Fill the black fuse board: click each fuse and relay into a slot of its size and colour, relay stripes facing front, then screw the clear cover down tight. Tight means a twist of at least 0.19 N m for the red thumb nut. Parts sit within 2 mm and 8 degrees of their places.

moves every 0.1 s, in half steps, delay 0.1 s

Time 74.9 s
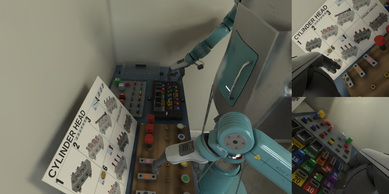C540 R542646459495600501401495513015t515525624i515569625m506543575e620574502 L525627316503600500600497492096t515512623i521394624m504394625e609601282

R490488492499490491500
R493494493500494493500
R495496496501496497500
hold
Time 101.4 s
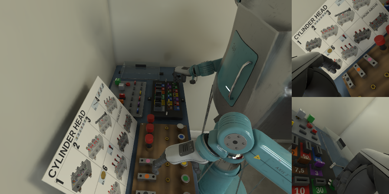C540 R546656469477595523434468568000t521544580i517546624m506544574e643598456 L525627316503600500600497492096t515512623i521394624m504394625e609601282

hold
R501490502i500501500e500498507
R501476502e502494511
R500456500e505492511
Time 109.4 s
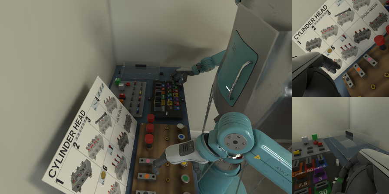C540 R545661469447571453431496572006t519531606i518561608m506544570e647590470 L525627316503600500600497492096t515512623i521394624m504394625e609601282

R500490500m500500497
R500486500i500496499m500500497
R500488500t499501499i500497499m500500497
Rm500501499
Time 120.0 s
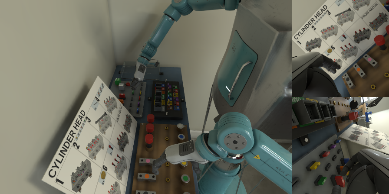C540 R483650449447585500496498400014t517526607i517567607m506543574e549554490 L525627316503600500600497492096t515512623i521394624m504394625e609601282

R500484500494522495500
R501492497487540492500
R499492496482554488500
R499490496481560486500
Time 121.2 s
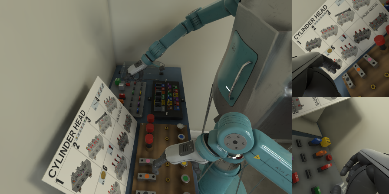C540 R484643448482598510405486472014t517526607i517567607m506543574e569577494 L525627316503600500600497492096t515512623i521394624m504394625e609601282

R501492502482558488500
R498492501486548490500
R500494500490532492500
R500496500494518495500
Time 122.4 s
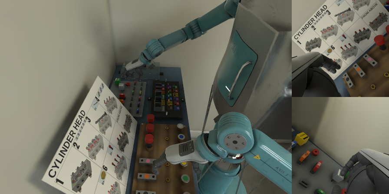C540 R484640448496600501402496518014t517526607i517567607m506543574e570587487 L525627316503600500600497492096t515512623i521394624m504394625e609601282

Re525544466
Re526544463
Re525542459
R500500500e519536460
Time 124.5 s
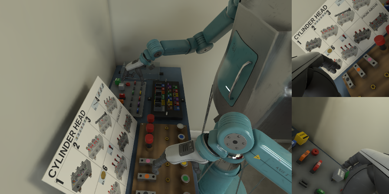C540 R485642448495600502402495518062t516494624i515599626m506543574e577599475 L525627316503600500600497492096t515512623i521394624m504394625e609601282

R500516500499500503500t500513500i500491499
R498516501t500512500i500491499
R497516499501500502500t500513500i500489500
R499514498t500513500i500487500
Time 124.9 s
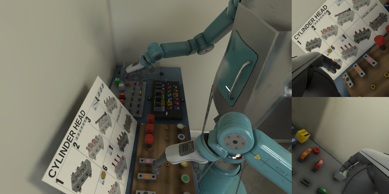C540 R484645448493600501402493518039t516510624i515585625m506543574e578600475 L525627316503600500600497492096t515512623i521394624m504394625e609601282

R500514500501500502500t500511500i500488500
R500516500499500503500t500509500i500488500
R500516500499500503500t500508500i500488500
R500514500t500509500i500488500
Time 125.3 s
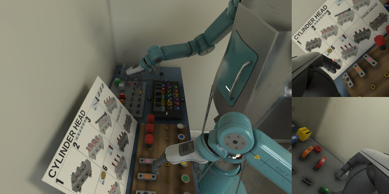C540 R484648448492600502402492518019t515522625i515570626m506543574e579601474 L525627316503600500600497492096t515512623i521394624m504394625e609601282

R500514500501500502500t500510500i500494500
R500510500t500509500i500494500
Rt499504500
Rt500500499i500498500
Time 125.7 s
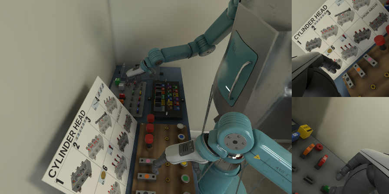C540 R484650448491600502402491518005t515532625i515562626m506543574e579601473 L525627316503600500600497492096t515512623i521394624m504394625e609601282

Rt500504498i501494498m500500499
Rt500501500i500499500m500501500
R500506500
R500512500m500500501
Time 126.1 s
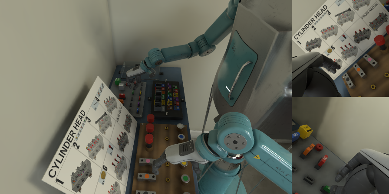C540 R484651448491600502402491518003t515533624i516560625m506544574e579601473 L525627316503600500600497492096t515512623i521394624m504394625e609601282

R500514500
R500514500
R500514500
R500514500
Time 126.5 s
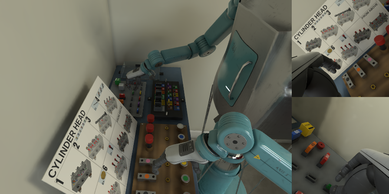C540 R484653448491600502402491518004t515533624i516560626m506543575e579602472 L525627316503600500600497492096t515512623i521394624m504394625e609601282

R501514502
R500512500
R500512500498500501500
R500514500
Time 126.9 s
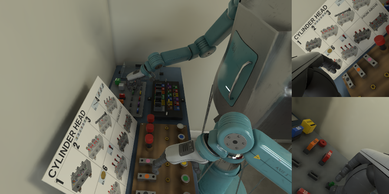C540 R484657448491600502402491518004t515533624i516560626m506543575e580602471 L525627316503600500600497492096t515512623i521394624m504394625e609601282

hold
hold
hold
Rt500506500i501494500
R502502499
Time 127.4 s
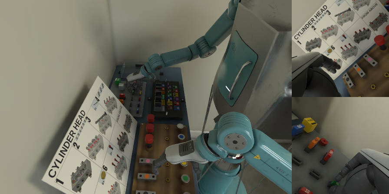C540 R484658448491600501402490518003t515533624i516559626m506543575e580603471 L525627316503600500600497492096t515512623i521394624m504394625e609601282

Ri501494500
R500500500t500505500i501494500
Rt500502499i500497499
Rt501506498i501493497m500500498
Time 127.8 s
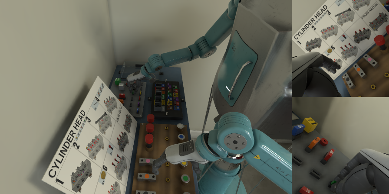C540 R484658448491600501402490518000t515538625i517555626m506543575e580603471 L525627316503600500600497492096t515512623i521394624m504394625e609601282

Rt501509496i501490496m500500497
Ri501491497m500500497
Rt501510497m500500497
Rt501509497m500500497
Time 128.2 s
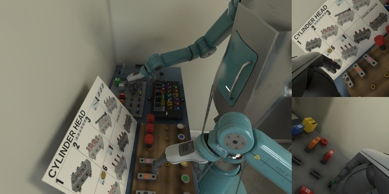C540 R484658448491600501402490518000t515538624i516554626m506543571e580603471 L525627316503600500600497492096t515512623i521394624m504394625e609601282

R500496500m500500497
R500492500
R500488500m500500497
R500486500
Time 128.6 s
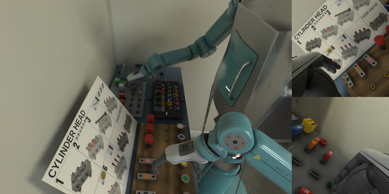C540 R484657448491600502402491518000t515539624i516554626m506544568e580603471 L525627316503600500600497492096t515512623i521394624m504394625e609601282

R500490500
Ri502491496m500500497
hold
hold
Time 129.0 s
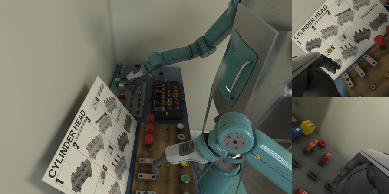C540 R484655448491600502402490518000t515538624i517554625m506544565e580602472 L525627316503600500600497492096t515512623i521394624m504394625e609601282

R500480500i501491497m500501498
R506462501
R529454507
R557458512
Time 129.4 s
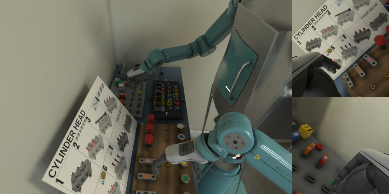C540 R487649449490600502402490518000t515539624i516554625m506545563e582601475 L525627316503600500600497492096t515512623i521394624m504394625e609601282

R583474518e567486548
R600492521e584480552
R608500523e592474549
R610500522
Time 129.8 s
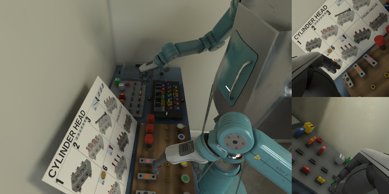C540 R507645453490600501402490518000t515539624i516554625m506545563e599597485 L525627316503600500600497492096t515512623i521394624m504394625e609601282

R608500523
R609502525
R609502525
R604504521
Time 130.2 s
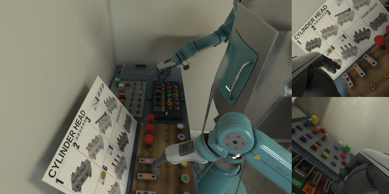C540 R530645458490599501402490518000t515539624i516554625m506545563e619587493 L525627316503600500600497492096t515512623i521394624m504394625e609601282

R583518516e562452516
R557534512
R527536508
R509528503
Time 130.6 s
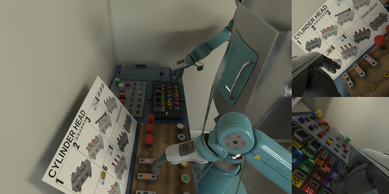C540 R543650461490600501402490518000t515539624i516554625m506545563e629580495 L525627316503600500600497492096t515512623i521394624m504394625e609601282

R502514499
hold
hold
hold
R500504500t501512496i502487495
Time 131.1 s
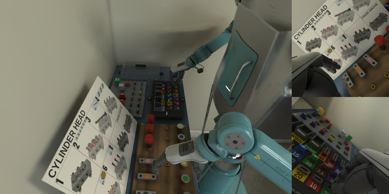C540 R543652461491600502402490518000t515539624i516554625m506545563e630582493 L525627316503600500600497492096t515512623i521394624m504394625e609601282

R499508498t501513495i502486494
R501510497t501514495
R502510499
hold
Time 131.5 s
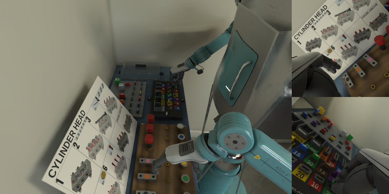C540 R543654460490600501402490518000t515539624i516553625m506545563e630583492 L525627316503600500600497492096t515512623i521394624m504394625e609601282

R501506502
hold
hold
R501506502t503518494i504482493
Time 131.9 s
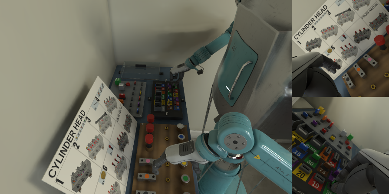C540 R543654460490600501402490518000t515539624i516553625m506545563e630583492 L525627316503600500600497492096t515512623i521394624m504394625e609601282

R501510502t504529486i506471485m500500501
R504514502t506537479i508464477
R504516502i508463476
R504520502
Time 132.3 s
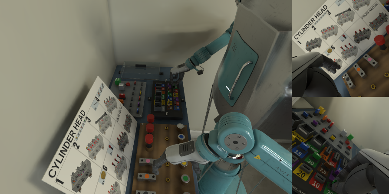C540 R543654460490599501402490518000t515541623i517553625m506545564e630583492 L525627316503600500600497492096t515512623i521394624m504394625e609601282

R505524504m500500499
R506526505t506535480
R506528505
R506526505
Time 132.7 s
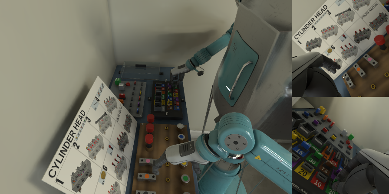C540 R544656460489599501402489518000t514541623i517554626m506545563e631584491 L525627315503600500600497492096t515512623i521394624m504394625e609601282

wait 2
R505526507t507536478i509460473
R505528507t507537478i509459472
R505532507
R505534507
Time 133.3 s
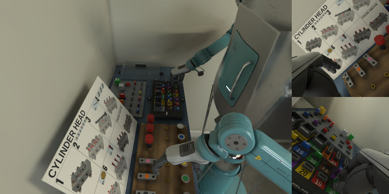C540 R544656460489599501402489518000t514542622i516554626m507545563e631584491 L525627315503600500600497492096t515512623i521394624m504394625e609601282

hold
R504534509
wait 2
R501520504
R501506502
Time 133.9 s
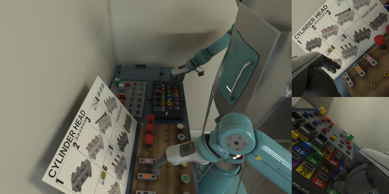C540 R544656460489599501402489518000t514543622i516555626m507545563e631584491 L525627315503600500600497492096t515512623i521394624m504394625e609601282

R500504500
hold
hold
hold
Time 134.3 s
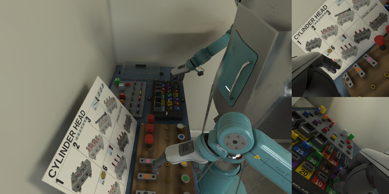C540 R544656460490600502402490518000t514543622i516555626m507545563e631584491 L525627316503600500600497492096t515512623i521394624m504394625e609601282

Rt507534480i509461474
Rt506528486i507466481m500501499
Rt504521490i505473486
Rt504516493i504478490
Rt503514495i503481492
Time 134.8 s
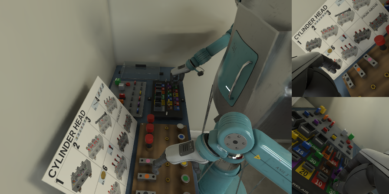C540 R544655460490599502402490518000t514542623i516555626m507546562e631584491 L525627316503600500600497492096t515512623i521394624m504394625e609601282

Rt503512496i503483493
Rt502510497i500485494
Rt501509497i496486494m500500501
Rt502509497i499488495
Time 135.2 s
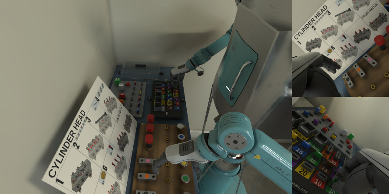C540 R544655460490600502402490518000t514541623i519555626m507546562e631584491 L525627316503600500600497492096t515512623i521394624m504394625e609601282

R502504503t504509497i502489496
R502500503
R499496503t504508498i502490497
R499492503
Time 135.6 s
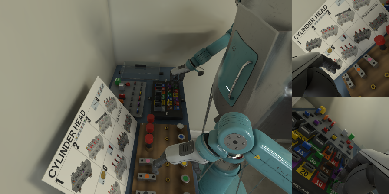C540 R544655459490600501402490518000t513540623i516555626m507546563e631584491 L525627316503600500600497492096t515512623i521394624m504394625e609601282

R501492502
hold
R500496500t502510497
hold
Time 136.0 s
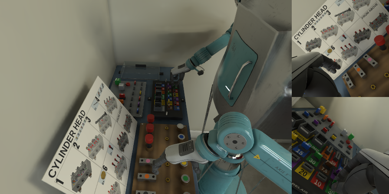C540 R544655460491600502402491518000t515540624i517555626m507546563e631583491 L525627316503600500600497492096t515512623i521394624m504394625e609601282

Rt502513495i501487495m500499501
R498498501t504525489i504475488m500499502
R499502503t506536479i507463478
R501504504t506537477i508463476m499500500
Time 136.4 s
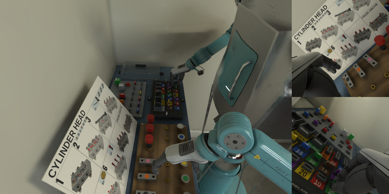C540 R544655460491600501402491518000t515540624i516554626m507545564e631583491 L525627316503600500600497492096t515512623i521394624m504394625e609601282

R502508506t506538477i508462476m500500499
R503512505t506537478i508462476
R505518507
R506524508m500500499
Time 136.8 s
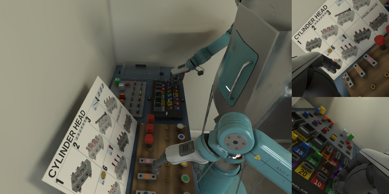C540 R544655460490599501402490518000t514542623i517554626m506545564e631583491 L525627316503600500600497492096t515512623i521394624m504394625e609601282

R507528510
R508528512t506535479i508461475
R506526513
hold
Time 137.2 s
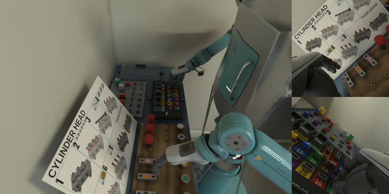C540 R544656460489599501402489517000t514542623i517554626m506545563e632583491 L525627315503600500600497492096t515512623i521394624m504394625e609601282

hold
R505518507t503519492i504478490
R502510503t500500501i500499500e492502503
R501506502t500499500i500501500
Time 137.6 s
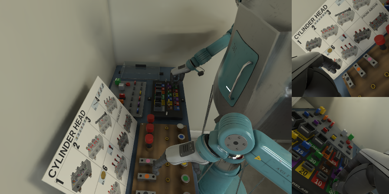C540 R544656460489599501402489518000t514541623i516554626m506545563e631584491 L525627316503600500600497492096t515512623i521394624m504394625e609601282

R500500500t500499500i500502500
R500498500t500499499i500502499
R498498501t500499499i500502499
R498498501t501495500i500505500m500499504
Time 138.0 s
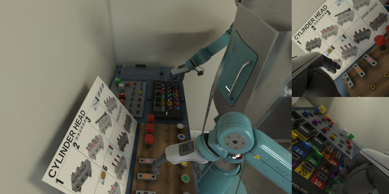C540 R544655460491600502402490518000t514538623i516557625m506545563e630583492 L525627316503600500600497492096t515512623i521394624m504394625e609601282

R500498500t501494500i499504500
R501496502t501495501m500499508
R501496504t500498501
Rt500500501
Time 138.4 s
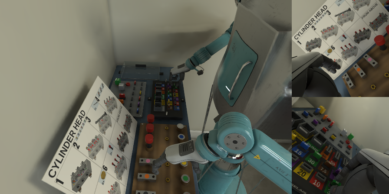C540 R544655460491600502402490518004t515532624i516561625m506543569e630583492 L525627316503600500600497492096t515512623i521394624m504394625e609601282

R499498503m500500502
Rm500500502
Rm500500502
Rm500500502
hold
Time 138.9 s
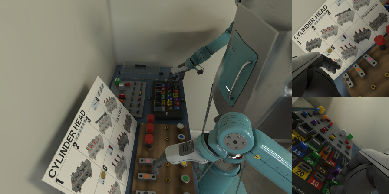C540 R544654461491600501402490518004t515533625i515561625m507543574e630582493 L525627316503600500600497492096t515512623i521394624m504394625e609601282

Rt500503500i500497500
Rt500506500i501495500
hold
Rt500505500i501495500
Rt500500499i500495500
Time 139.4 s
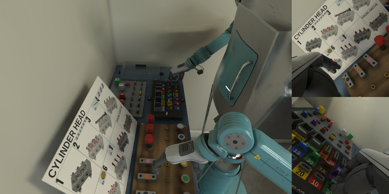C540 R544654461491600501402490518000t515537625i516556626m506543574e630582493 L525627316503600500600497492096t515512623i521394624m504394625e609601282

Ri500495500
Rt500504499i500497499
Rt501510498i501494497m500500498
Rt501513497i501492496m500500497
